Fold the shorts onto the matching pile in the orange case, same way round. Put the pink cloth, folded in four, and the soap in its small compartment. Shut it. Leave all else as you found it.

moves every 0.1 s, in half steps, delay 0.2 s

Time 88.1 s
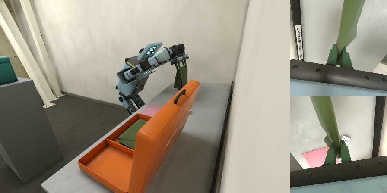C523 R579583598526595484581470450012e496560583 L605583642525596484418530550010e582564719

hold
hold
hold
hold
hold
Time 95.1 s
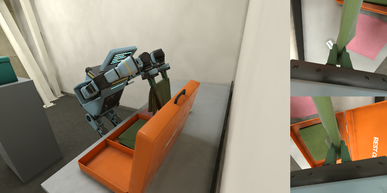C523 R507583479526595484581470450012e424560463 L534583524525596484418529550010e509564599

B501467500
B500467500
B500468500
B500470500
B500472500
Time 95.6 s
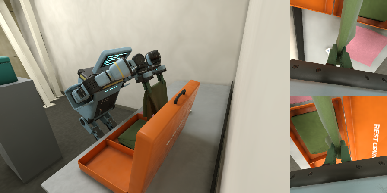C523 R497583463526595484581470450012e414560447 L524583507525596484418529550010e500564583

B500474500
B500474500
B500475500
B500477500
B500479500
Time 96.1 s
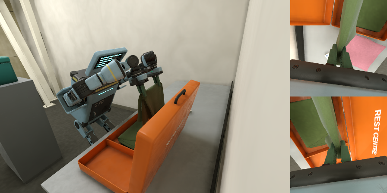C523 R489583451526595484581470450012e407560435 L516583495525596484418530550010e492564571

B500481500
B500482500
B500484500
B500485500
B500487500
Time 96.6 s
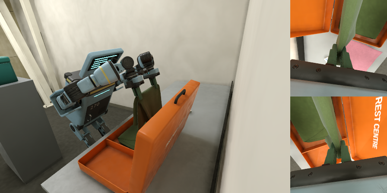C523 R484583441526595484581470450012e401560426 L511583485525596484418530550010e487564562

B500489500
B500491500
B500493500
B500495500
B500496500
